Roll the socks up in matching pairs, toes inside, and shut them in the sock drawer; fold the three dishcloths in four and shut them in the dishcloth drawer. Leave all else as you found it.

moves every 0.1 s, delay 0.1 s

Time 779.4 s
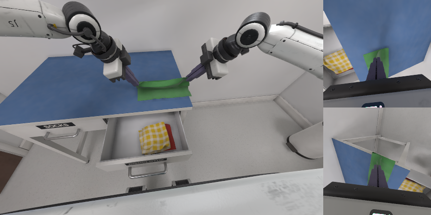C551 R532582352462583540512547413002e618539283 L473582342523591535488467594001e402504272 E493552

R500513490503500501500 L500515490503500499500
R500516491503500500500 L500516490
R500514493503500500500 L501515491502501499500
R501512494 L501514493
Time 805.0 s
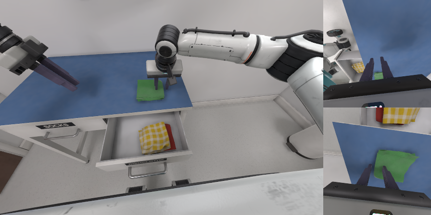C551 R501595351493593537401497489041e578533305 L415575331542591508480500598025e377518251 E493552

R500503500
R500502500
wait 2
R499502500500500500495
R498502500
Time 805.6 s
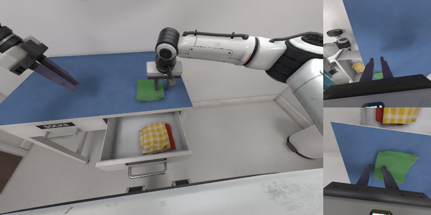C551 R501596352493593537401496489041e578533305 L415575331542591508480500598025e377518251 E493552

R497502500500500500494
R497502500500500500494
R496502499
R496502499500500499494
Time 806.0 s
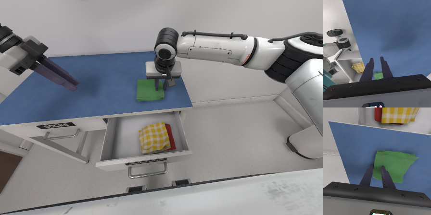C551 R500596351492593537401496489030e577534305 L415575331542591508480500598025e377518251 E493552

R495502499
R495502499499500500494
R494502499
R495502500500500500494
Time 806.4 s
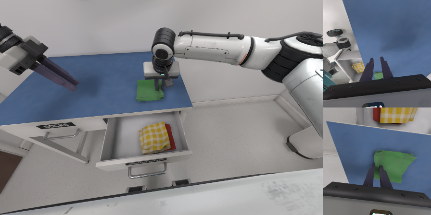C551 R498596351493593537401497490018e575534306 L415575331542591508480500598025e377518251 E493552

R495502500
R496502499500500500496
hold
hold
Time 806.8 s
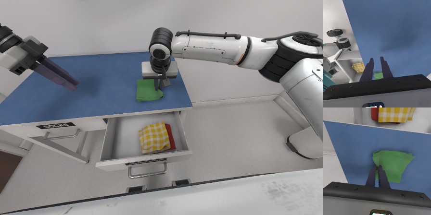C551 R497596351493592538401497490010e574534306 L415575331542591508480500598025e377518251 E493552

hold
R498502499499499501497
hold
hold
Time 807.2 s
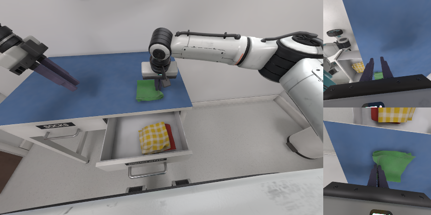C551 R497596351493593537401497490004e574534306 L415575331542591508480500598025e377518251 E493552

R497502499500500500500
R497502499500500500497
R498502499
hold
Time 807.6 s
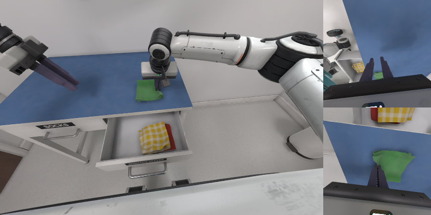C551 R496596351493592538401497490003e573534306 L415575331542591508480500598025e377518251 E493552

R499502499499500500504
R499501499
hold
R498500500
hold
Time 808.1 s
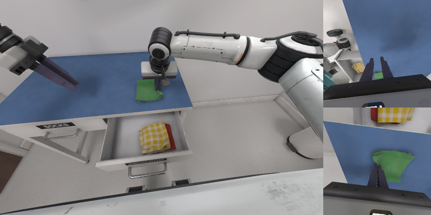C551 R496596351493593537401497490003e573534306 L415575331542591508480500598025e377518251 E493552

R499499500
R500497500
R499495500
R499493500
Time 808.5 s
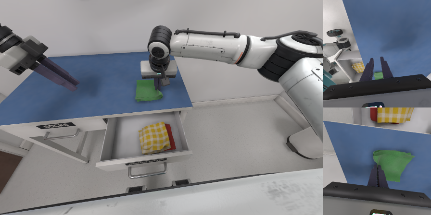C551 R496595351493593537401497490003e573533306 L415575331542591508480500598025e377518251 E493552

R499492500
R499494500
hold
hold
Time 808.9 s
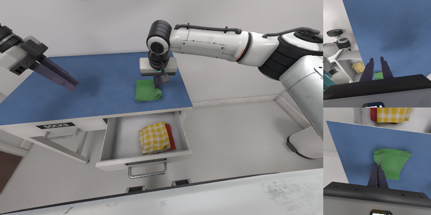C551 R496592351493593537401497490003e573532306 L415575331542591508480500598025e377518251 E493552

hold
R498493499
R496486499e499490499
R495481499
R495480499
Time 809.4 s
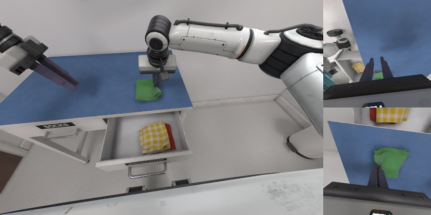C551 R495589351493593537401496490003e572529306 L415575331542591508480500598025e377518251 E493552

R493479498
R492480498
R491480498
R491480498
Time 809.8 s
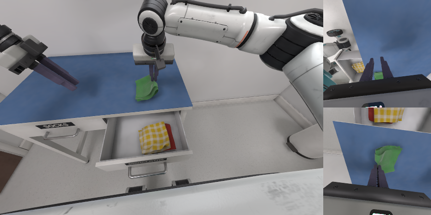C551 R492579350493593537401497490003e568525306 L415575331542591508480500598025e377518251 E493552

R491480498
R490480497500500501500
R491481496
R493483495500499502500e498489498
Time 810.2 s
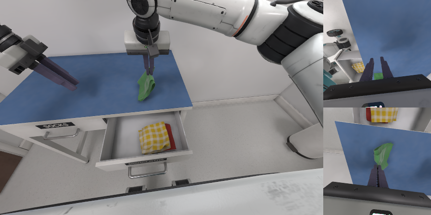C551 R488571349493593537401496490003e564521305 L415575331542591508480500598025e377518251 E493552

R497484494
R500484490500500501500
R501487487500500501500
R502490484
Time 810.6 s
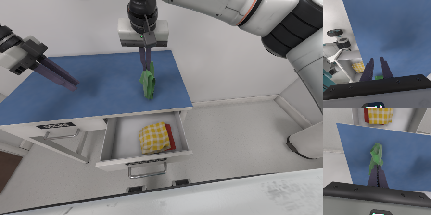C551 R486563346490593537401494489003e564517304 L415575331542591508480500598025e377518251 E493552

R504494482
R506498481
R508500481
R510500479499499499500
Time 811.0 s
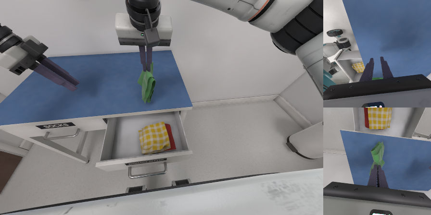C551 R487560338490592537401493489003e567515304 L415575331542591508480500598025e377518251 E493552

R512499477
R513499477
R513500477e513496497
R513500477
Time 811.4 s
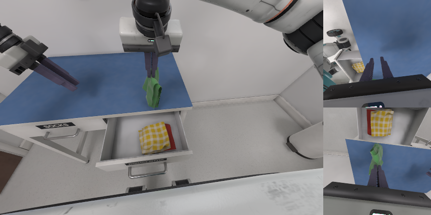C551 R493560328490592537401494488003e573515303 L415575331542590508480500598025e377518251 E493552

R513500477500500499500
R512500478
R511501477
R510502476499499499500
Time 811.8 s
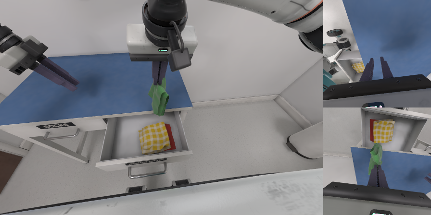C551 R498560318490592537401494488003e578514302 L415575331542590508480500598025e377518251 E493552

R510502475
R511502475500500498500e504493497
R511503477500500498500e505487494
R509505479e506485493
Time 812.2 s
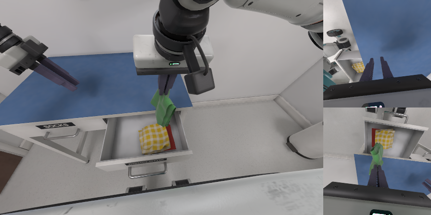C551 R502561308491592537401495487003e580512301 L415575331542591508480500598025e377518251 E493552

R507505484499500499500e502490495
R505506489499500498500
R503512494500499497500
R501517498500499496500
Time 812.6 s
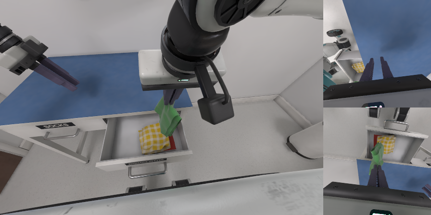C551 R506563300493593537401497488003e582508299 L415575331542591508480500598025e377518251 E493552

R501522499500500496500
R501525499501500496500
R500524499501500496500
R500519500500500497500
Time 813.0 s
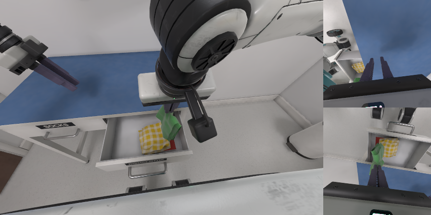C551 R507571299498593537401503487003e578511301 L415575331542591508480500598025e377518251 E493552

R500510500
hold
hold
hold
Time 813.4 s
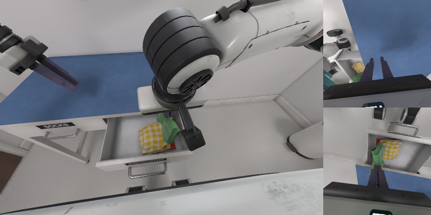C551 R507578299501593538401507487003e576513302 L415575331542591508480500598025e377518251 E493552

hold
hold
hold
hold
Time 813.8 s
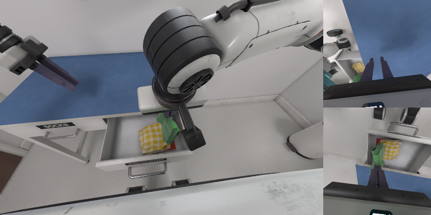C551 R507578299501593538401507487003e576513302 L415575331542591508480500598025e377518251 E493552

hold
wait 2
R507503501501500498500
R514506502501500496500
R515508502500500495500
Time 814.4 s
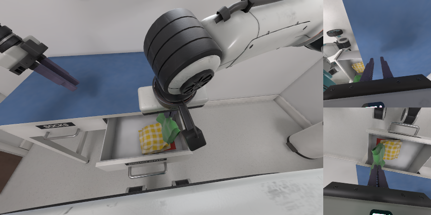C551 R507578299502593538401507487003e576513302 L415575331542591508480500598025e377518251 E493552

R513509501500500495500
R507510501501500495500
R502510500501500495500
R499511500501500495500
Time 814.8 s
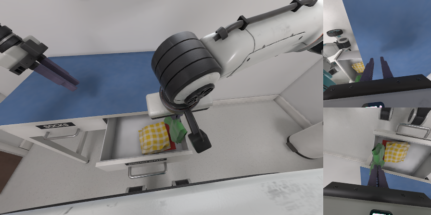C551 R513582299508592539402514487003e577514302 L415575331542591508480500598025e377518251 E493552

R499511500501500496500
R498511499500500497500e489497501
R495510499500500497500e487493500
R493509499e485493499
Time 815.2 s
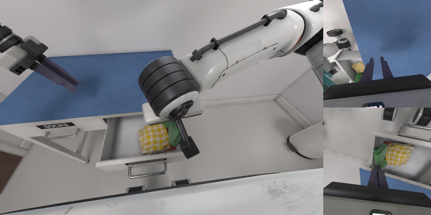C551 R513587299515591540403521487003e571515303 L415575331542591508480500598025e377518251 E493552

R491510499500500498500e484495500
R490510499
R489509499500500499500
R488509498500500499500
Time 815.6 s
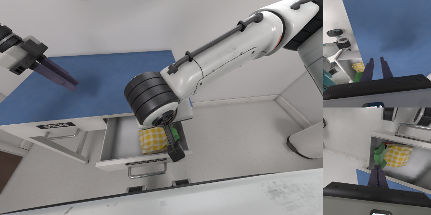C551 R509592299518590540404524487003e563513303 L415575331542591508480500598025e377518251 E493552

R487510498
R486511498
R486511499
R485511499
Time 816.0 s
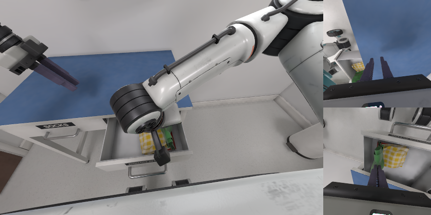C551 R503596298519590540404526488003e556516304 L415575331542591508480500598025e377518251 E493552

R484511498
R483513498
R482514498
R483513498
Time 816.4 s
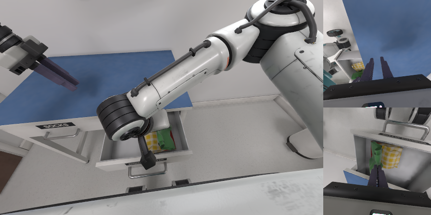C551 R496601298519590540404526488003e548520304 L415575331542591508480500598025e377518251 E493552

R486511498
R492507499
hold
hold
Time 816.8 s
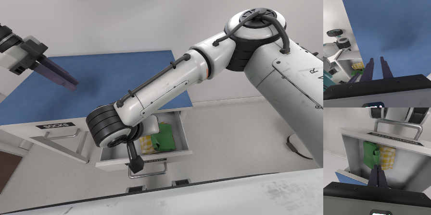C551 R491606297519590540404526488003e542523303 L415575331542591508480500598025e377518251 E493552

hold
R494505499501500499500
R488510499501500498500
R485513499500500497500
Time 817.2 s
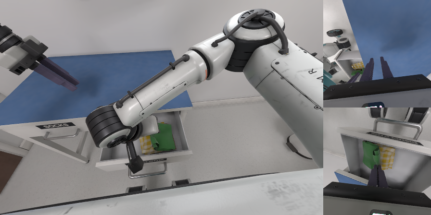C551 R490607297518590540404525488003e540524303 L415575331542591508480500598025e377518251 E493552

R485514498500500497500
R487513498
R490512499500499499500
R492510499500499499500 L500500500
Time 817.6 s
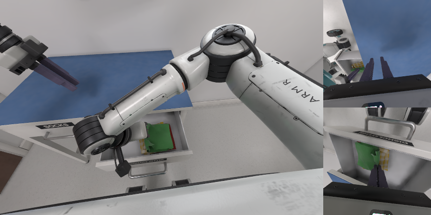C551 R483613296523588541405530488003e531529300 L415575331542591508480500598025e377518251 E493552

R493509499500500499500
R494508499500500499500e489503495
R496506500501500499500
R497503500
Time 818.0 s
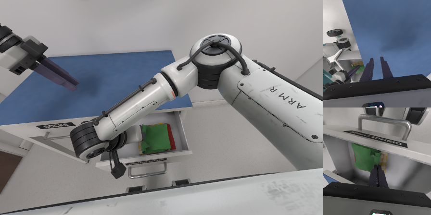C551 R480618296525588541406532488003e527531298 L415576331542591508480500598025e377518251 E493552

R499501500
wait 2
R500500500500500500510
R500500500500500500505
R500500500500500500511
hold
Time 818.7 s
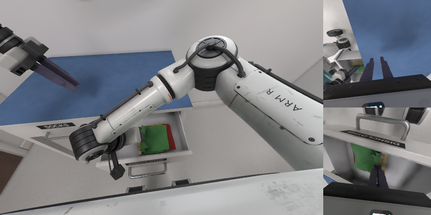C551 R479619295525588541406532488003e526532297 L415576331542591508480500598025e377518251 E493552

hold
hold
hold
R497501500499500502500
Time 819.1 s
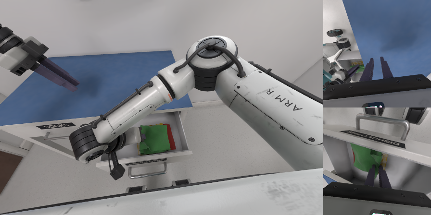C551 R479619295525588541406532488014e526532297 L415576331542591508480500598025e377518251 E493552

R494501499499500504500
R491502499499500506500
R488502498499500508500
R488502498499500507500
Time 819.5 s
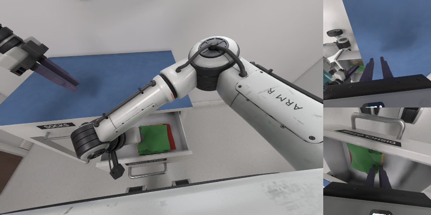C551 R477619295520589540404527488014e527532298 L415576331542591508480500598025e377518251 E493552

R489502498499500506500
R490502499499500506500
R491501499499500506500
R492497499499500505500
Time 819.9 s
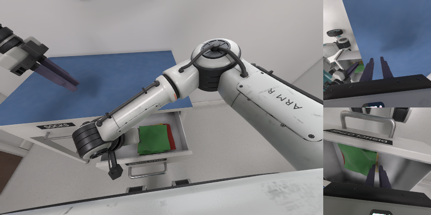C551 R472620294510592539402517487014e529534299 L415576331542591508480500598025e377518251 E493552

R494492500499500504503
R495488500499500504500
R497484500498500505500
R504480501497500505500
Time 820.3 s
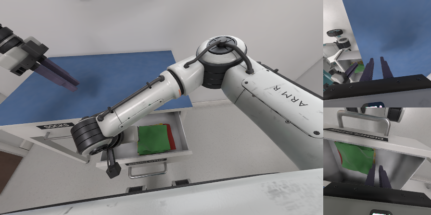C551 R469616294503593537401508487017e531533300 L415576331542591508480500598025e377518251 E493552

R511477503496500506500e529487509
R519472505495500507500e541483510
R525469507494500507500
R528469508494500507500
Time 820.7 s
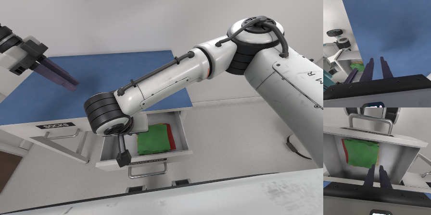C551 R475604296493595531401497487017e544526304 L415575331542590508480500598025e377518251 E493552

R528470507494500506500
R524475506495500505500
R518482505497500503500
R510491503498500501500
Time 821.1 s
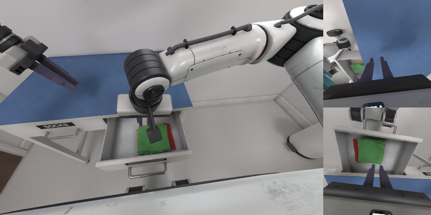C551 R486592299484596523402487487017e567522305 L415575331542590508480500598025e377518251 E493552

hold
R500500500500500500500
hold
hold
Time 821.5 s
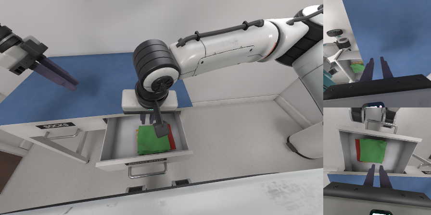C551 R488590299483596522402486487017e571522305 L415575331542591508480500598025e377518251 E493552

B499500500
B490500500
B476500500
B466500500
R500499499 B466500500
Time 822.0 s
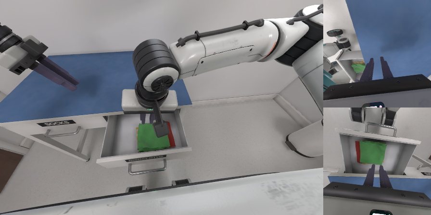C551 R488590299483596522402486487017e571522304 L415576330542591508480501598025e377518250 E493552

B477500500
hold
hold
hold
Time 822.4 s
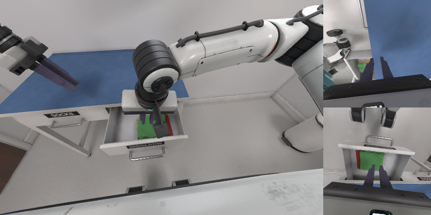C551 R488590300483596522402486487017e571522305 L415575331542591509480500598025e377518251 E493552

hold
hold
hold
R499501492498500499495
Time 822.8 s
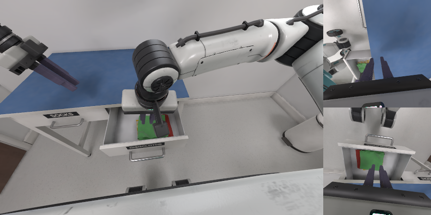C551 R488590299483596522402486487017e571522305 L415575331542591508480500598025e377518251 E493552

R499503483496499498500
R498504476494499498494
R498504473493499498500
R498505472493499498497
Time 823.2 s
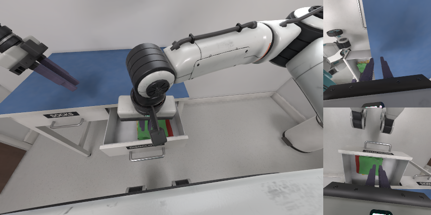C551 R487591291486598515402487487011e569523305 L415575331542591508480500598025e377518251 E493552

R498506473493499498500
R499506478495500498497
R499507483497500499500
R500511489
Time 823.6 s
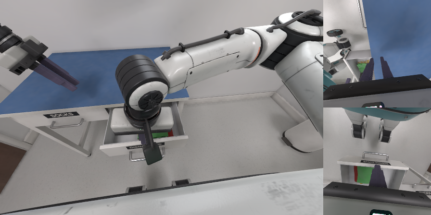C551 R487594281488599507401489487000e564525306 L415575331542591508480500598025e377518251 E493552

R501514493499500500500
R501517495
R500520497
R500523499e496509500
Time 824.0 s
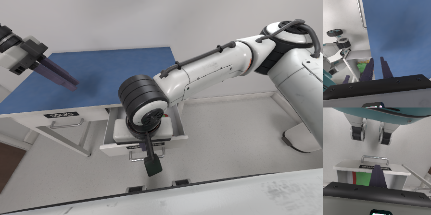C551 R487601278489599506401489487000e562528306 L415575331542591508480500598025e377518251 E493552

R500524500
R500522501
R500518500
R500511500
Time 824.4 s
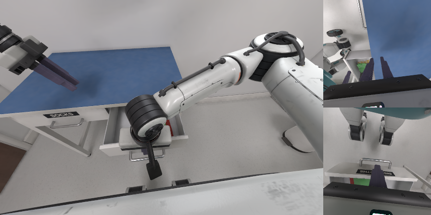C551 R487611277489599506401489487000e561533307 L415575331542591508480500598025e377518251 E493552

hold
hold
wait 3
R500499501
hold
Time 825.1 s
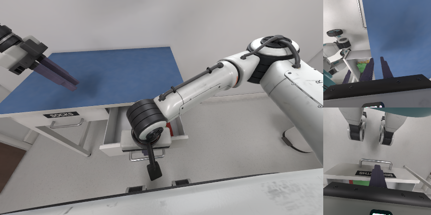C551 R487613277489599506401489487000e561535307 L415575331542591508480500598025e377518251 E493552

hold
hold
R500500503
R499500506
R499500508
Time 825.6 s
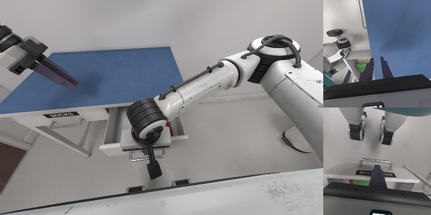C551 R487612278489599506401489487000e561534307 L415575331542591508480500598025e377518251 E493552

R499501510
R499501511501500500500
R498500514503500500500
R498500516505501501500
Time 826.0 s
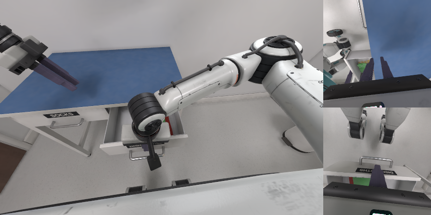C551 R486612282488599506401489487000e563535307 L415575331542591508480500598025e377518251 E493552

R498500518506501501500
R497500519508501501500
R497499521509501502500
R497499520510501502500
